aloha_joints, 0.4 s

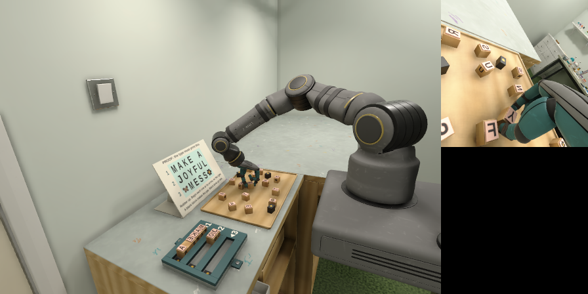R joints 42 73 50 81 110 -93 -11, 447 -147 26, 0 0 -100, -80 -60 0, 11, tips 13 22 104, 13 54 105, 5 36 61. Torso joints 573. Base. Camera 126 595 452, 49 -81 -31, -87 -49 -7
[0.739, 1.268, 0.881, 1.409, 1.918, -1.622, -0.194, 0.13, 0.013, 0.022, 0.104, 0.013, 0.054, 0.105, 0.005, 0.036, 0.061, 0.573, 0.000, 0.000, 0.000]

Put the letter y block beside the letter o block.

[0.736, 1.181, 0.945, 1.465, 2.010, -1.684, -0.124, 0.00, 0.014, 0.033, 0.101, 0.014, 0.044, 0.102, 0.005, 0.036, 0.056, 0.573, 0.000, 0.000, 0.000]
